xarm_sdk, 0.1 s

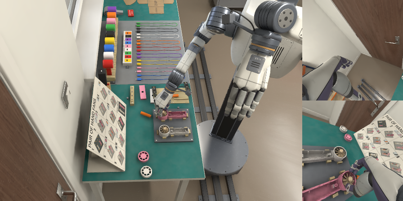R 271 -374 69, -1 0 -100, 94 -33 0, 35, tips 15 22 124, 24 72 126, 7 72 125, -10 41 65, -22 39 59. L 597 -68 758, 0 0 -100, -100 0 0, 96, tips 15 12 123, 21 -106 124, 4 -106 125, -13 -107 122, -28 -104 102. Base. Camera 1110 -102 1342, -55 -23 -80, -41 91 2
right.set_servo_cartesian([271.0, -374.2, 68.6, -179.7, 0.4, 70.8])
right.set_gripper_position(307)
right.move_thumb(15.1, 22.2, 124.3)
right.move_index(23.9, 71.8, 125.9)
right.move_middle(6.6, 72.1, 125.5)
right.move_ring(-10.3, 40.9, 65.1)
right.move_little(-21.6, 38.9, 59.2)
left.set_servo_cartesian([597.0, -68.0, 757.8, -180.0, 0.0, -90.0])
left.set_gripper_position(850)
left.move_thumb(15.0, 12.0, 123.1)
left.move_index(21.1, -105.6, 124.2)
left.move_middle(4.0, -106.2, 125.3)
left.move_ring(-12.6, -106.9, 121.5)
left.move_little(-28.2, -104.4, 102.2)
base.move(0.0, 0.0, 0.0)

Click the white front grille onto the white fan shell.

right.set_servo_cartesian([300.7, -369.3, 79.4, -179.7, 0.4, 70.3])
right.set_gripper_position(648)
right.move_thumb(15.1, 3.1, 124.2)
right.move_index(24.1, 90.5, 125.8)
right.move_middle(6.5, 90.8, 125.3)
right.move_ring(-10.0, 40.0, 65.8)
right.move_little(-21.4, 38.9, 59.3)
left.set_servo_cartesian([597.3, -68.1, 757.6, -180.0, 0.0, -90.0])
base.move(-0.1, -0.1, 0.0)
